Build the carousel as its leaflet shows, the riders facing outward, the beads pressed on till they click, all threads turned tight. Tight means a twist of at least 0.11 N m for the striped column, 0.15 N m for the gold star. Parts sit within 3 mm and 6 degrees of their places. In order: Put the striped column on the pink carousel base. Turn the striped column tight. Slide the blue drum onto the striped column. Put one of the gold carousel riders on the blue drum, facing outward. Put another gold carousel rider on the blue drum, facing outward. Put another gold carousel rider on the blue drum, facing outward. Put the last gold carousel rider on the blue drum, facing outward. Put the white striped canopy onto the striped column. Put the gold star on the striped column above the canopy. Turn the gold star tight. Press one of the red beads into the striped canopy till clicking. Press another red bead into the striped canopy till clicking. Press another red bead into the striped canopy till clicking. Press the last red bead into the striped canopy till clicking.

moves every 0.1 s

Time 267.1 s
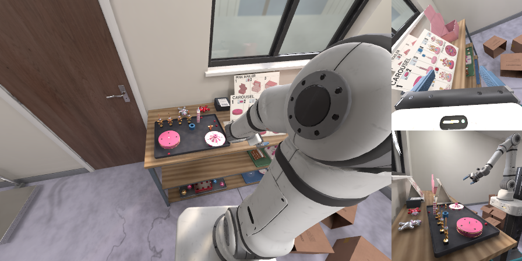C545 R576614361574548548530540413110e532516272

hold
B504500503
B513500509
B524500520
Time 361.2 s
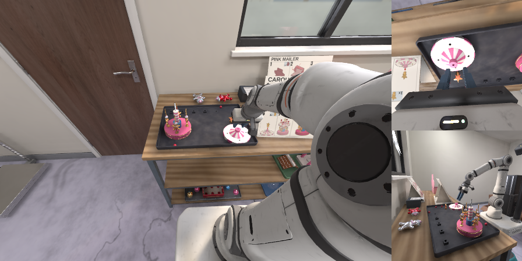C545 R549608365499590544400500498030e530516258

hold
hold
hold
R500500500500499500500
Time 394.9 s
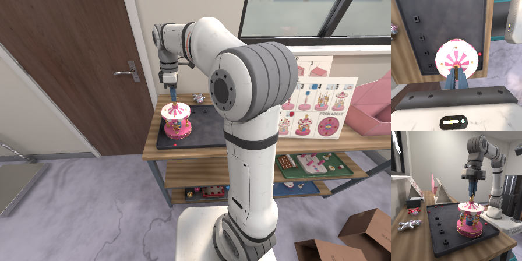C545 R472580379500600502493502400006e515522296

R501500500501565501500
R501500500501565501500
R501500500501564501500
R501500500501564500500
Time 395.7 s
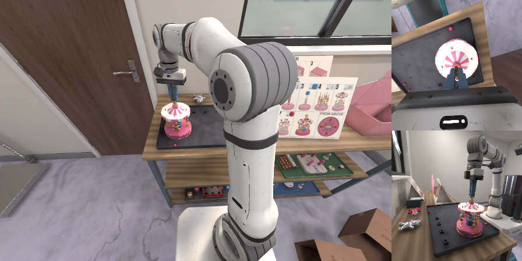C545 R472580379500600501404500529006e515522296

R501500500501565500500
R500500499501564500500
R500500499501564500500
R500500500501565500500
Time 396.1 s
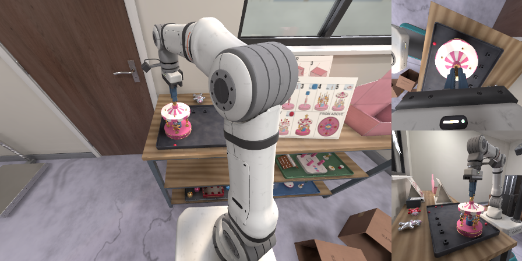C545 R472580379500600502463498593006e515522296

R500500500501565500500
R500500500501565500500
R500500500501564500500
R500500500500560500500
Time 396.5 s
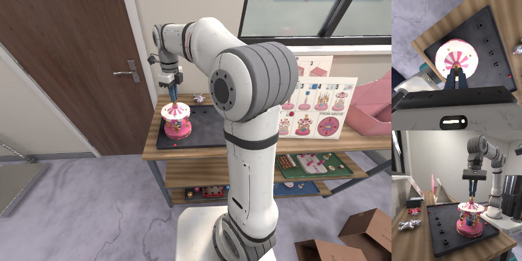C545 R472580379500600502550499586006e515522296

R500500500500540500500
hold
R500500500501503500500
hold
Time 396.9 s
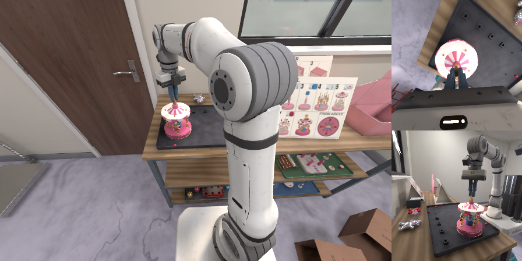C545 R472580379500600502577499564006e515522296

hold
R500500500500500500540
R500500500500500500540
R500500500501500500539
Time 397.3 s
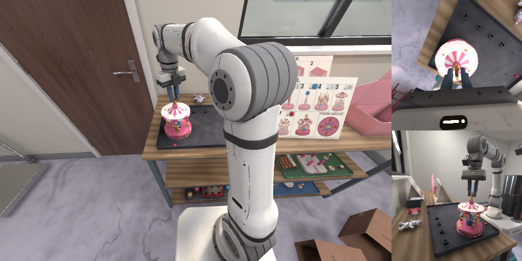C545 R472580379500600501577499564023e515522296

hold
hold
hold
hold
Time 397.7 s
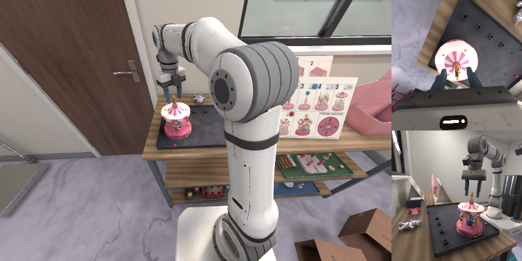C545 R472580379500600502577499564048e515522295

hold
R500500500500487500500
R500500500499463500500
R501500500499444499500
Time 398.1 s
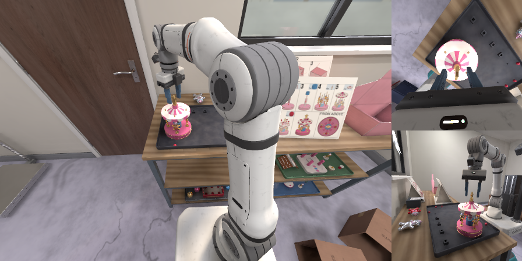C545 R472580379500600502553499585048e515522296

R501500500500436499500
R500500500500435500500
R500499500500435500500
R500500500500436499500
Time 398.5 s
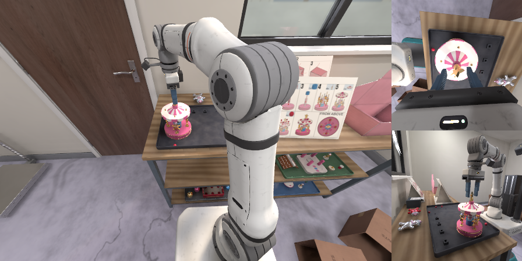C545 R472580379500600502467498594048e515522295

R500500500500436499500
R500500500499435499500
R500500500499435499500
R500500500500435500500
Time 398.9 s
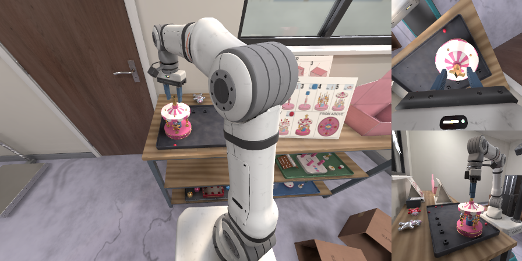C545 R472580379500600502405500533048e515522296

R500499499500436500500
R500499500500436499500
R500500500500435499500
R500500500499435499500
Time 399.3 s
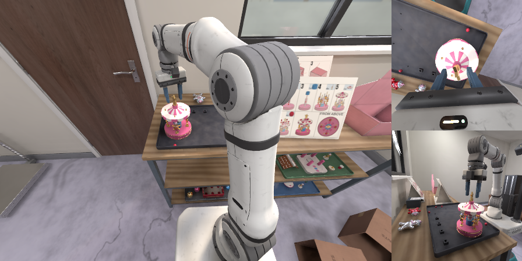C545 R472580379500600503416501446048e515522295

R500500500499435499500
R500500500500436499500
R500500500500436500500
R500499500500435500500
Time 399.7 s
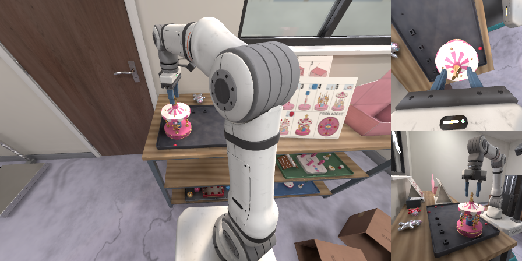C545 R472580379500600502478502402048e515522295

R500500500500435499500
R500500500500435499500
R500500499500436499500
R500500500499436500500
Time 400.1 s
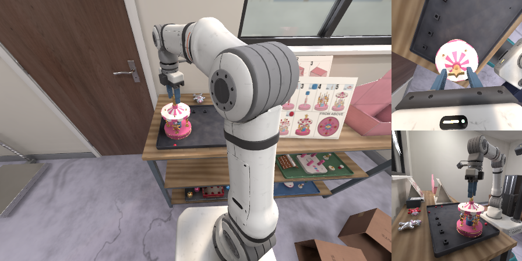C545 R472580379500600502571501430048e515522295

R500500500499435500500
R501499500500435500500
R500500500500436499500
R500499500500449499500
